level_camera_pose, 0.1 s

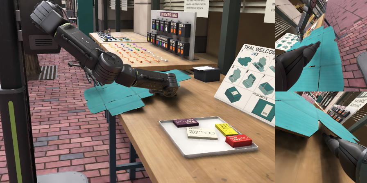R 144 462 1303, 3 97 22, 12 -22 97, 25, tips 47 87 62, 22 120 81, 3 129 86, -15 122 82, -33 101 74. L -243 426 1494, 10 99 -10, -64 14 76, 25, tips 47 -87 63, 23 -120 81, 4 -129 86, -15 -119 85, -33 -104 71. Base. Camera 1236, 0 29 96, 100 -1 0
R536616576503597522512478597025t500500500i500500500m500500500r500500500l500500500 L439607623510599490436514576025t500500500i500500500m500500500r500500500l500500500 B500500500

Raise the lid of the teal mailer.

R536615576503597522512478597024t500500501l500502497 L446607613518598490422521559025m499500500r499498497l500501501
